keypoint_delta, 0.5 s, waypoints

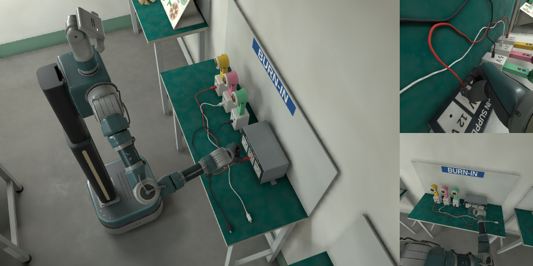R 181 1549 840, 75 66 1, -31 34 89, 0, tips 15 37 124, 16 56 125, 6 43 74, -10 40 66, -21 39 59. Base. Camera 2396, 0 84 54, 100 0 0

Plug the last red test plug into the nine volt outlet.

R504500501501500502500500502t501517494i502484493m500500493r500500494l501501495 B500500500
